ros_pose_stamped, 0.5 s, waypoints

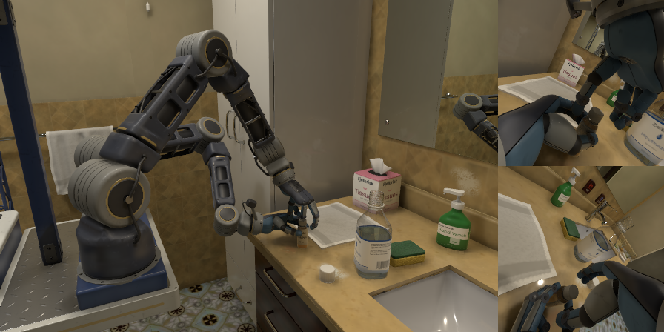R 680 -57 87, 0 0 -100, 41 -91 0, 61, tips 13 3 104, 20 76 105, 5 76 105, -8 34 56. L 684 -50 52, 52 -83 -21, -85 -53 0, 23, tips 12 -21 104, 20 -56 105, 6 -57 105, -9 -36 47. Camera 208 -820 519, 37 88 -29, 92 -39 -3
right_pose: {position: {x: 0.6802, y: -0.0575, z: 0.0867}, orientation: {x: -0.978, y: -0.209, z: 0.000, w: 0.001}}
right_gripper: {position: 0.0612}
right_thumb: {thumb_x: 0.0126, thumb_y: 0.0025, thumb_z: 0.1044}
right_index: {index_x: 0.0202, index_y: 0.0763, index_z: 0.1051}
right_middle: {middle_x: 0.0052, middle_y: 0.0764, middle_z: 0.1052}
right_ring: {ring_x: -0.0083, ring_y: 0.0337, ring_z: 0.0555}
left_pose: {position: {x: 0.6836, y: -0.0495, z: 0.0522}, orientation: {x: 0.680, y: -0.376, z: 0.550, w: 0.305}}
left_gripper: {position: 0.0226}
left_thumb: {thumb_x: 0.0124, thumb_y: -0.0212, thumb_z: 0.1043}
left_index: {index_x: 0.0199, index_y: -0.0561, index_z: 0.1055}
left_middle: {middle_x: 0.0055, middle_y: -0.0567, middle_z: 0.1050}
left_ring: {ring_x: -0.0086, ring_y: -0.0358, ring_z: 0.0473}

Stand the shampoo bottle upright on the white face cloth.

right_pose: {position: {x: 0.6786, y: -0.0685, z: 0.1106}, orientation: {x: -0.961, y: -0.278, z: 0.001, w: 0.001}}
right_gripper: {position: 0.0614}
right_thumb: {thumb_x: 0.0127, thumb_y: 0.0022, thumb_z: 0.1044}
right_index: {index_x: 0.0201, index_y: 0.0765, index_z: 0.1051}
right_middle: {middle_x: 0.0052, middle_y: 0.0766, middle_z: 0.1052}
right_ring: {ring_x: -0.0083, ring_y: 0.0336, ring_z: 0.0556}
left_pose: {position: {x: 0.6836, y: -0.0496, z: 0.0521}, orientation: {x: 0.680, y: -0.376, z: 0.550, w: 0.305}}
left_gripper: {position: 0.0078}
left_thumb: {thumb_x: 0.0139, thumb_y: -0.0414, thumb_z: 0.0975}
left_index: {index_x: 0.0190, index_y: -0.0444, index_z: 0.1020}
left_middle: {middle_x: 0.0045, middle_y: -0.0474, middle_z: 0.1018}
left_ring: {ring_x: -0.0086, ring_y: -0.0358, ring_z: 0.0472}
